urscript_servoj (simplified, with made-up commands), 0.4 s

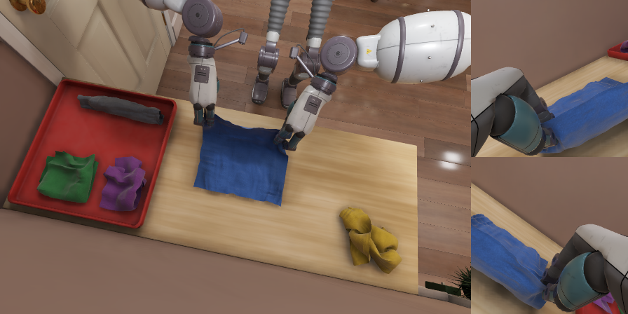R joints 125 71 -114 130 24 -56 83, 674 -280 92, 26 0 -97, 96 4 26, 0, tips 20 52 153, 31 63 155, 6 60 154. L joints 124 32 -115 121 20 -63 112, 699 -66 78, 26 -24 -93, -94 14 -30, 0, tips 20 -49 154, 30 -62 155, 4 -59 153. Torso joints 399. Base. Camera 980 -177 765, -29 -1 -96, -14 99 3
right: servoj([2.1810, 1.2475, -1.9849, 2.2727, 0.4215, -0.9721, 1.4400])
right: rq_move(255)
right: set_thumb([0.020, 0.052, 0.153])
right: set_index([0.031, 0.063, 0.155])
right: set_middle([0.006, 0.060, 0.154])
left: servoj([2.1585, 0.5504, -2.0022, 2.1108, 0.3407, -1.1005, 1.9475])
left: rq_move(255)
left: set_thumb([0.020, -0.049, 0.154])
left: set_index([0.030, -0.062, 0.155])
left: set_middle([0.004, -0.059, 0.153])
set_torso([0.399])
set_base([0.000, 0.000, 0.0000])

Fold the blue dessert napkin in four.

right: servoj([2.1713, 1.2522, -1.9850, 2.2813, 0.3990, -0.9756, 1.4505])
right: set_thumb([0.026, 0.086, 0.136])
right: set_index([0.028, 0.038, 0.142])
right: set_middle([0.007, 0.050, 0.148])
left: servoj([2.1553, 0.5521, -2.0025, 2.1167, 0.3349, -1.1056, 1.9500])
left: set_thumb([0.026, -0.085, 0.137])
left: set_index([0.028, -0.037, 0.143])
left: set_middle([0.007, -0.050, 0.149])
